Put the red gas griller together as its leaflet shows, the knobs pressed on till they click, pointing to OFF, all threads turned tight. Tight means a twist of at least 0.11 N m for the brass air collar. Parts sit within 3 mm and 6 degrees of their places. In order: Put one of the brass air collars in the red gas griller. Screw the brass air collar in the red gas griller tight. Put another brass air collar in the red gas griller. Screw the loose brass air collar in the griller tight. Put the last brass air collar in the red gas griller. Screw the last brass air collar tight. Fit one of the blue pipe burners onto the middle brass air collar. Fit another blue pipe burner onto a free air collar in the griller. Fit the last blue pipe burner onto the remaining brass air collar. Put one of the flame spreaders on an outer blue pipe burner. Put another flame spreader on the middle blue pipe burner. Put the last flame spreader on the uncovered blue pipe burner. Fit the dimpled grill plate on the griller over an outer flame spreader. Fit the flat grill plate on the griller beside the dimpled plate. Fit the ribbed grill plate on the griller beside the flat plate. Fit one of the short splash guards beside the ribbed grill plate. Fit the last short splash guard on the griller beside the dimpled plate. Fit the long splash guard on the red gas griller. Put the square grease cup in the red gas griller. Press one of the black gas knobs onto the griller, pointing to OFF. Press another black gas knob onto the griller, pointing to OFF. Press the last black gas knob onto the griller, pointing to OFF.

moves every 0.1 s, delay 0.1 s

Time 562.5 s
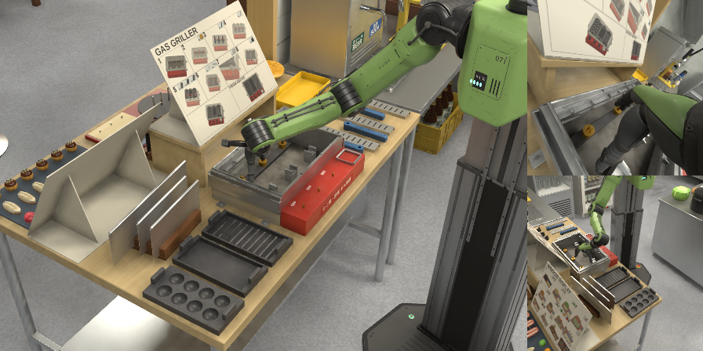C537 R491776628496599510509490599096t515488623i523603625m506604626r490540566e555723633

R528491500502481501500t500512500i500493499m500489500
R530491500502481499500t500509499i500492499m500488500
R531493499502481497500t500511500i500489500m500488500
R531494499502481496500t500513500i500489500m500488500
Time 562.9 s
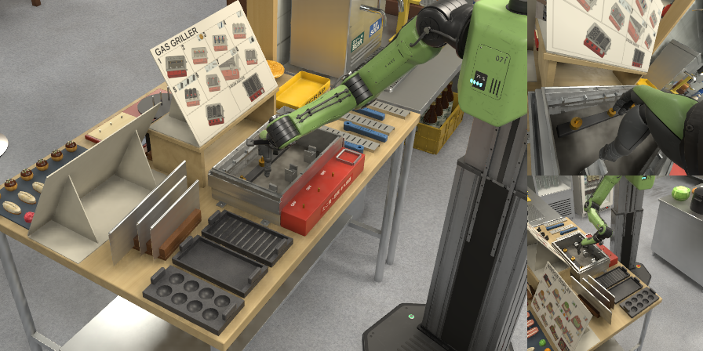C537 R501772628491599511484488598070t515504624i523590626m506588626r490540566e565723646

R530494499502482496500t500512500i500488500m500488500
R529494499502482496500t500510500i500495500m500494500
R528495499501481495500t500502500i500495500m500496500
R526495499501481495500t500502500i500497500
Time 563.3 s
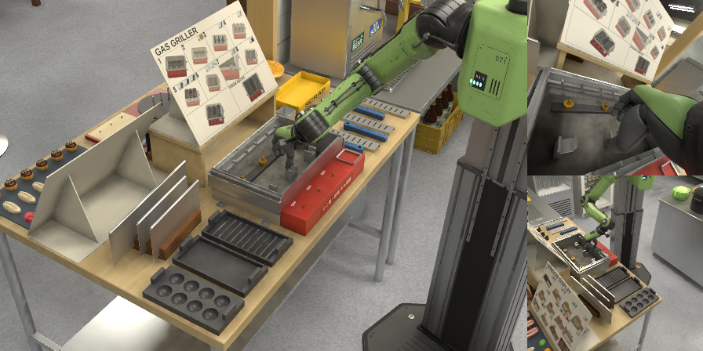C537 R514770628493599511458487590042t515518624i523576626m506574626r490540566e574719658

R525495499501482495500i500498500m500498500
R525494499501482495500t500510498i500495499m500494498r500500499
R525493498502481495500t500503499i500498499m500498499r500500501
R523492498502482495500t499500500i501500500m500502500r500500501
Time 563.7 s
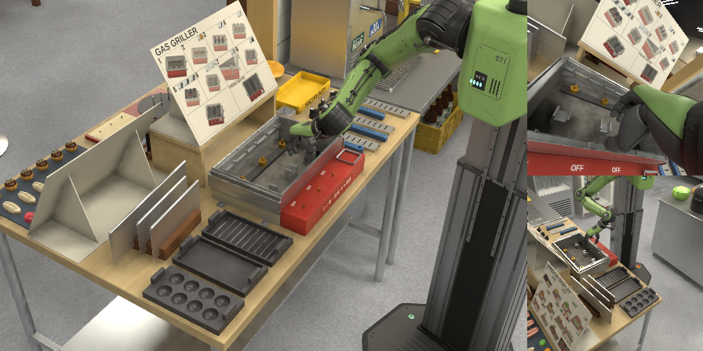C537 R525767628497599512434489574035t515521624i523572625m506571625r490540565e579712668

R515495499501489497500t500497501
R506499499
hold
hold
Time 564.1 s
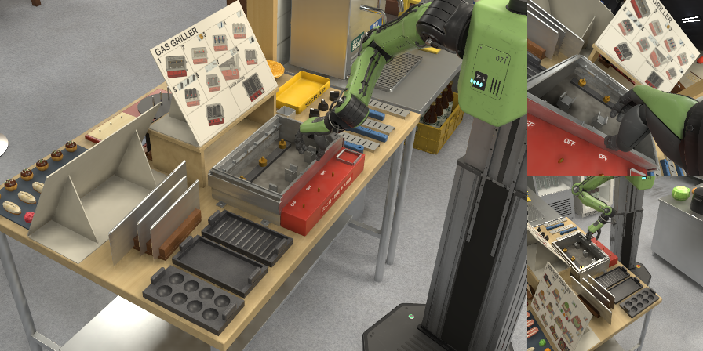C537 R531765628499599513422491562036t515521624i524572625m506572625r490540566e579705674

R500499499
R500495500e500497499
R500488500e500489499
R500480500e499481500
